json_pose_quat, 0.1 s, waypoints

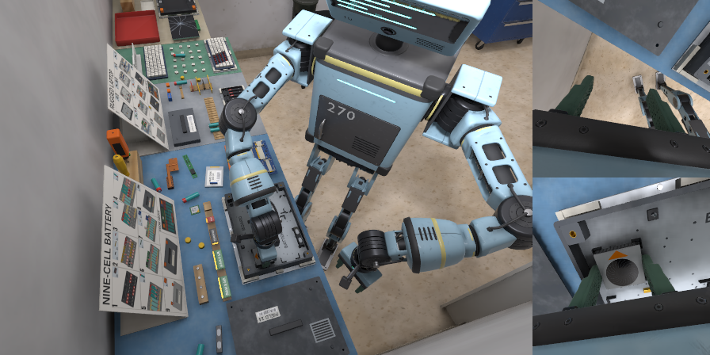R 522 -64 43, 0 -1 -100, -66 -75 1, 57. L 461 200 101, 1 -1 -100, -43 -90 0, 76. Base. Camera 861 109 988, -52 -28 -81, -53 85 5
{"right": {"position": [0.522, -0.064, 0.043], "rotation": [0.003, 0.935, -0.355, 0.000], "gripper": 0.057}, "left": {"position": [0.461, 0.200, 0.101], "rotation": [0.003, 0.975, -0.220, 0.008], "gripper": 0.076}, "base": [0.000, 0.000, 0.000]}

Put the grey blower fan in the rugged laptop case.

{"right": {"rotation": [0.002, 0.935, -0.354, 0.001], "gripper": 0.067}, "left": {"position": [0.461, 0.199, 0.102]}, "base": [0.000, 0.000, 0.001]}
